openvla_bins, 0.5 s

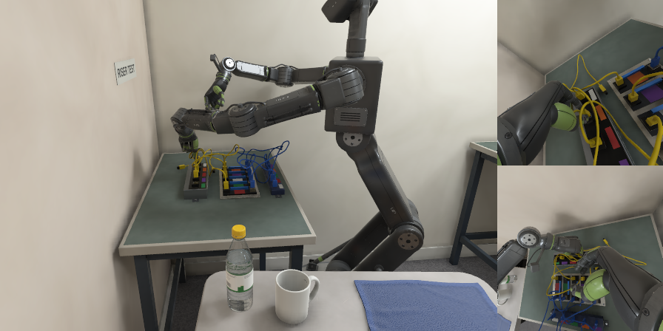R -131 -247 1403, 31 78 -54, -84 49 24, 28, tips 15 26 124, 24 68 126, 6 69 126, -10 40 66, -21 39 59. L -218 -29 1393, 13 93 36, 13 34 -93, 1, tips 16 -35 125, 16 -56 126, 7 -45 63, -10 -42 56, -22 -42 51. Base. Camera 553, -1 -94 -35

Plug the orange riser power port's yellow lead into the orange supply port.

128 128 128 128 128 128 74 128 128 128 128 128 128 128 128 128 128 128 128 128 128 128 128 128 129 128 132 129 0 128 128 128 128 128 128 128 128 128 128 128 128 128 128 128 128 128 128
